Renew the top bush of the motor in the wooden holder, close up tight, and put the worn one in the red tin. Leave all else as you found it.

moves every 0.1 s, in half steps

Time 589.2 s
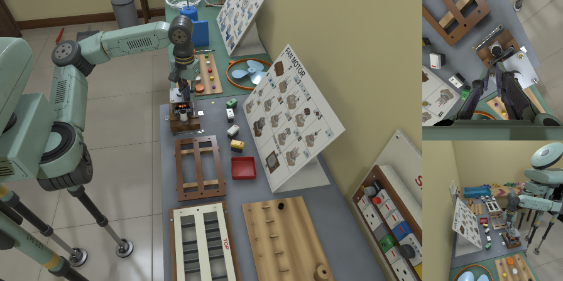C549 R474660443500600500412500548014e385619441

hold
hold
R500490500
R501478501500494500500
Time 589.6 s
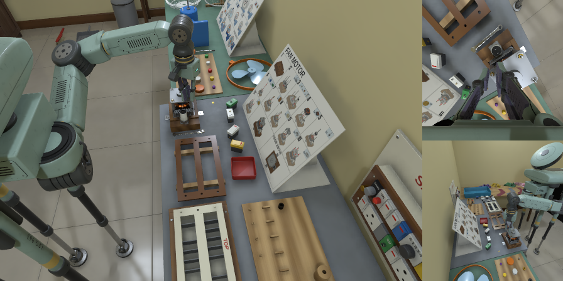C549 R474659443500600500412500548014e386618441

R511470515500470500500
R524472532500444500500
R541486557500418500500
R553506573500404500500
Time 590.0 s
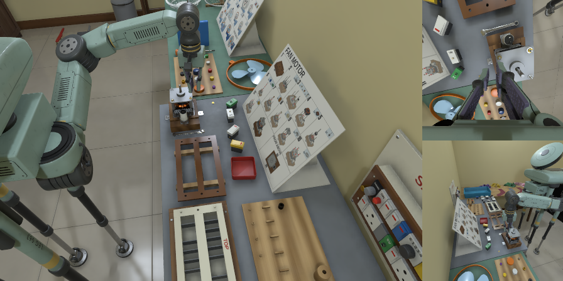C549 R479654451500600499401500511014e392613440

R556530579500404500500
R552552575503410500500
R545576565503418500500
R534590550503432500500
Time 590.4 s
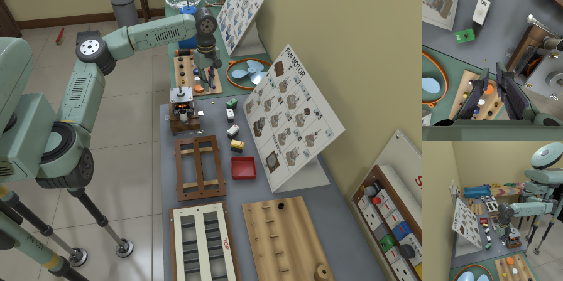C549 R491667467499600499419499441014e405616441

R521590529501452499500e517532509
R511584515503468497500
R504564504503484497500
R500544503501494499500
